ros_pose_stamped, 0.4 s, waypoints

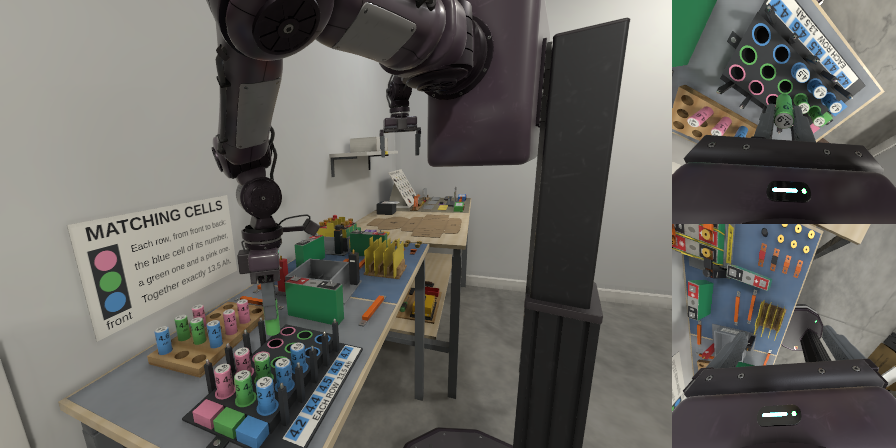R 381 -319 404, 0 0 -100, -82 -57 0, 110. L 318 380 140, 0 0 -100, -74 67 0, 25. Base. Camera -94 710 407, 59 -78 -22, -80 -59 -5
right_pose: {position: {x: 0.3806, y: -0.3194, z: 0.4041}, orientation: {x: 0.887, y: -0.461, z: -0.002, w: 0.002}}
right_gripper: {position: 0.1100}
left_pose: {position: {x: 0.3182, y: 0.3798, z: 0.1397}, orientation: {x: -0.405, y: 0.914, z: 0.001, w: 0.002}}
left_gripper: {position: 0.0249}
base: {forward: 0.0000, left: 0.0000, turn_left: 0.000}

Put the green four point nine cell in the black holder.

right_pose: {position: {x: 0.3810, y: -0.3197, z: 0.4039}, orientation: {x: 0.887, y: -0.461, z: -0.002, w: 0.001}}
left_pose: {position: {x: 0.3133, y: 0.3762, z: 0.1017}, orientation: {x: -0.405, y: 0.914, z: 0.001, w: 0.001}}
left_gripper: {position: 0.0000}
base: {forward: -0.0003, left: -0.0008, turn_left: 0.000}
